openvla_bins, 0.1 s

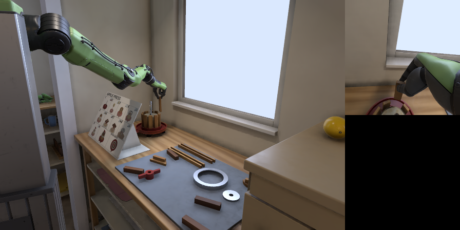R -80 -115 1443, -4 78 62, 97 -11 21, 0, tips 15 36 124, 16 56 126, 7 45 62, -10 44 55. Camera 529, 0 -96 -28

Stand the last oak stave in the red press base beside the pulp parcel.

127 140 130 129 125 128 0 128 127 129 128 128 128 128 128 128 128 128 128
